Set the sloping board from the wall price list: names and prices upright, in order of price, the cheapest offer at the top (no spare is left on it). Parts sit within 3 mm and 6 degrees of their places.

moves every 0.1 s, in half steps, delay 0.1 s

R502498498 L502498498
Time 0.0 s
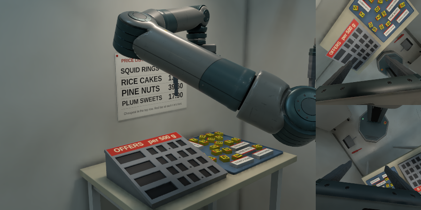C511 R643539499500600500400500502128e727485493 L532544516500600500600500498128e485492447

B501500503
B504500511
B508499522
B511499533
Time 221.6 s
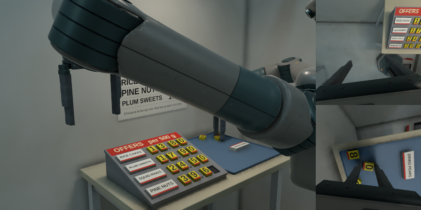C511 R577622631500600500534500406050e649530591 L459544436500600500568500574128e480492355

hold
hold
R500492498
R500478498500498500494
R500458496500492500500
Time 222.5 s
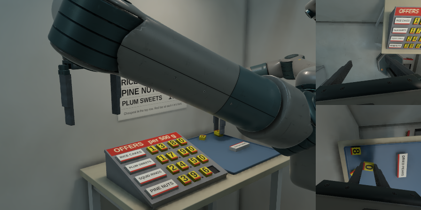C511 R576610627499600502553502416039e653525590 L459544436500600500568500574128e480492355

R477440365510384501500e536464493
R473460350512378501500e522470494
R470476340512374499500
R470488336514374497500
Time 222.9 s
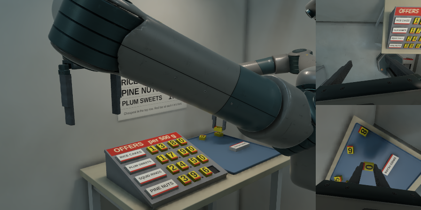C511 R572603609496600507590507456039e657520590 L459544436500600500568500574128e480492355

R470492334514374497500
R470494334516374495500e464482499
R470494334518374495500e448478498
R470494334519374492500e429474496
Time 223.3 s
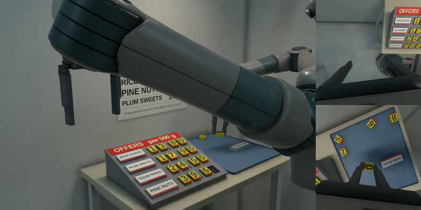C511 R566601580492599512595504532039e654517589 L459544436500600500568500574128e480492355

R472494334519374490500e415470493
R472496336521376488500e397470489
R472496336521376486500e378466480
R470496336523376486500e363462471
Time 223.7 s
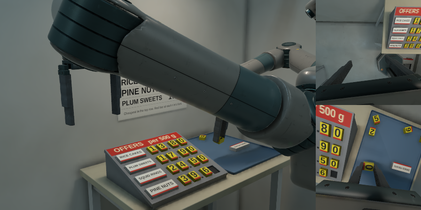C511 R561601555488598517554492584039e639512588 L459544436500600500568500574128e480492355

R470498336525376484500
R470502340527378484500
R469516348527378482500e326476430
R469530368527384482500e335488426
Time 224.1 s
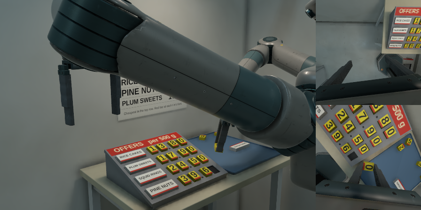C511 R556601530484596521490477597039e613506580 L459544436500600500568500574128e480492355

R472548404525398482500
R477558442519420486500
R484556475511450491500
R492544495
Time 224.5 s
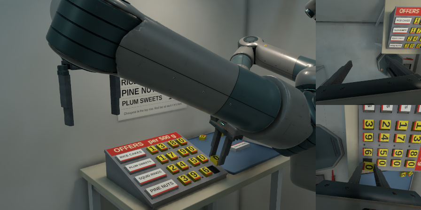C511 R551609518482595524445469577039e595508572 L458544436500600500568500574128e480492355

R496526502502490500500
hold
hold
hold
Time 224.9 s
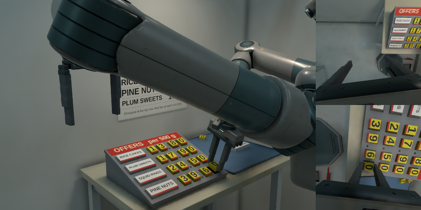C511 R550613518481595524441469575039e594511572 L459544436500600500568500573128e480492355

hold
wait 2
R502502500
R500504502
R498508502
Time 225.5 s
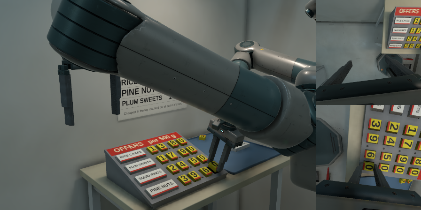C511 R550613518481595524441469575039e594511572 L459544436500600500568500574128e480492355

R498512504
R498514504
R500514504
hold
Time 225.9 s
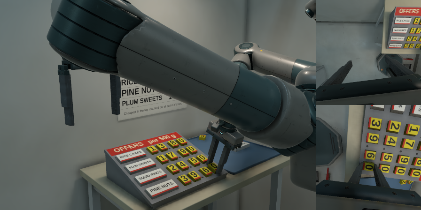C511 R550615519481595524441469575039e593513572 L459544436500600500568500574128e480492355

R502504502
hold
hold
R502500500500500500516
hold
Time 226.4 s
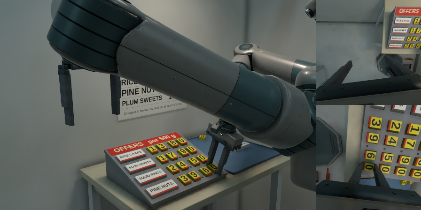C511 R550616519481595524441469575039e593514572 L459544436500600500568500574128e480492355

hold
R502500500
R504494500
R508478495e504480498
R511456493e512462497
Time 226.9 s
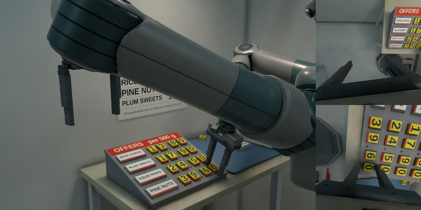C511 R550616519481595524441469575055e593513572 L459544436500600500568500574128e480492355

R516432495e524440498
R521410508e549424504
R525388536e588414517
R527378564e623416530
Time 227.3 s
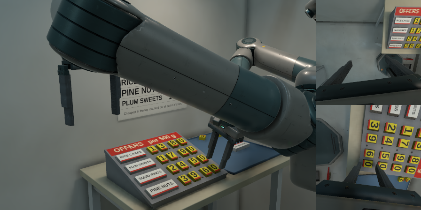C511 R552605519481595524441469575055e600503573 L459544436500600500568500574128e480492355

R528378590e650428538
R527382608e662444537
R526390622e665464534
R525396626e657478527
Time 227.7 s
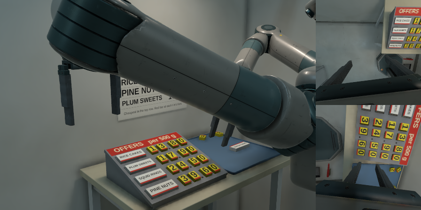C511 R556587533481595524441469575055e624493578 L459544436500600500568500573128e480492355

R522404621500500500500e638490520
R519414611e611496513
R518428593e587500509
R514446571e561502505
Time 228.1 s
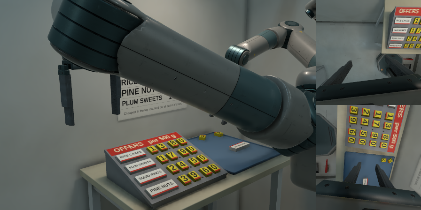C511 R559572552480595523441470575055e644491581 L459544436500600500568500574128e480492355

R510466545e534502503
Re514500501
hold
hold
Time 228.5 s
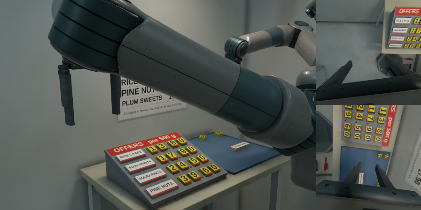C511 R560567559481595523441470575055e649491581 L459544436500600500568500574128e480492355

hold
hold
hold
hold
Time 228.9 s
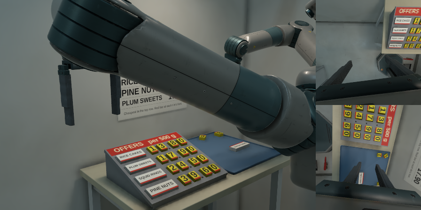C511 R560567559481595524441469575055e649491581 L459544436500600500568500574128e480492355

hold
hold
hold
hold
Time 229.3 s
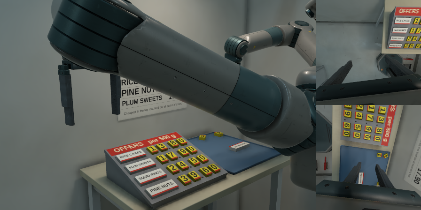C511 R560567559481595524441469575055e649491581 L459544436500600500568500574128e480492355

done
